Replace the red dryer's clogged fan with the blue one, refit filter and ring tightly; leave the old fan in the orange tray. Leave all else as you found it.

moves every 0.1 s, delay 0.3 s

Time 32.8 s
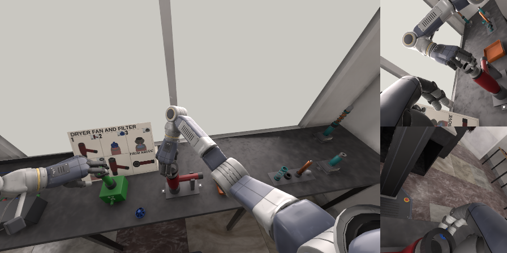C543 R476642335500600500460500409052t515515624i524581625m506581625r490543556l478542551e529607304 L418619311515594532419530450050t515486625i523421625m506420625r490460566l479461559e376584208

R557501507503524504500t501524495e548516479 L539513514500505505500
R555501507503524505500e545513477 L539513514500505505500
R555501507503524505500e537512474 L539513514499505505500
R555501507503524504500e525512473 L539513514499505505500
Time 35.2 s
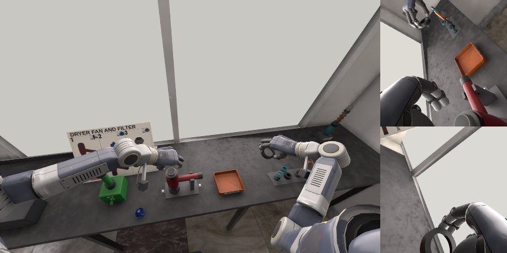C543 R588641354498594535426475562052t516515624i524581625m506581625r490543556l478542551e568629268 L475641334497597526404504474050t515486625i523421625m506420625r490460566l479461559e385581276

hold
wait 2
L499507499
L498515499
L498519500
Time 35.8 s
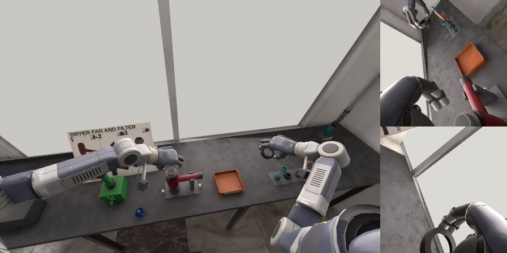C543 R588641354498594535425475562052t516515624i524581625m506581625r490543556l478542551e568629267 L474641334497597526404504474050t515486625i523421625m506420625r490460566l479461559e385581276

L498518500
L499515499
L499512499
L500506499
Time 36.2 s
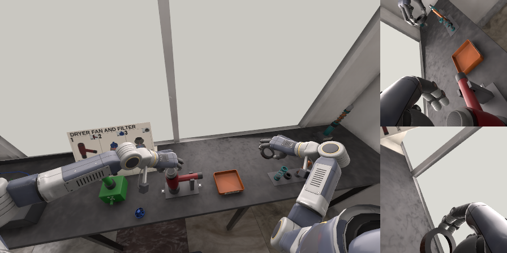C543 R588641354497594535425475562052t516515624i524581625m506581625r490543556l478542551e568629267 L474647335497597526404504474050t515486625i523421625m506420625r490460566l479461559e385584275

hold
hold
Lt500494500i500504500m500504500
Lt500487500i500512500m500511500
